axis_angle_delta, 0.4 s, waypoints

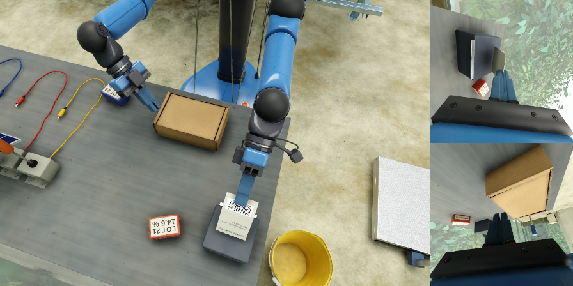R 638 -54 935, 20 61 -77, -95 31 0, 3. L 831 258 963, 84 -3 -54, 54 -1 84, 0. Base. Camera 983 244 1537, -42 -14 -90, -30 95 0

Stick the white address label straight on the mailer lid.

right position: 0.0 0.0 0.0; rotation: 0.04 -0.84 0.54 0.1; gripper: 0.7
left position: -5.6 -5.1 2.4; rotation: -0.26 0.70 0.67 0.7
base: 0.0 0.0 0.0
